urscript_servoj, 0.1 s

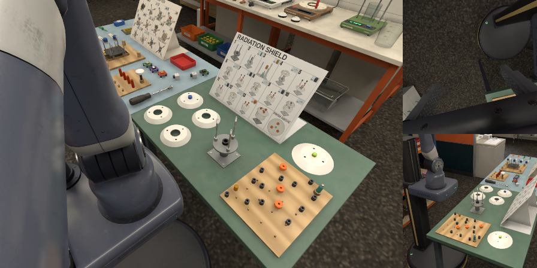R joints 109 17 83 0 80 -109, -71 -383 345, 0 0 -100, 0 100 0, 105. Torso joints 584. Base. Camera 11 -330 644, 45 52 -72, 77 -64 2
servoj([1.8977, 0.2987, 1.4454, 0.0008, 1.3988, -1.8981])
rq_move(11)
set_torso([0.584])
set_base([0.000, 0.000, 0.0000])

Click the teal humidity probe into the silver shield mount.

servoj([1.8225, 0.2713, 1.5141, 0.0015, 1.3580, -1.8232])
rq_move(104)
